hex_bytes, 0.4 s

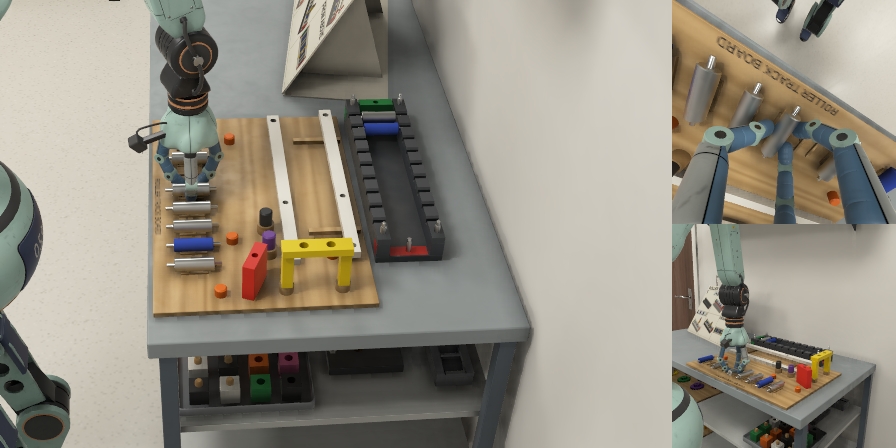R -165 1066 1394, 0 100 0, -15 0 99, 22, tips 0 -21 146, 14 11 145, -14 10 145. Base. Camera 1951, 4 63 78, 100 -6 0

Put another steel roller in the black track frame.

66486C65E7C680A81BF438008008007DA81A7F882880E7F6800800800
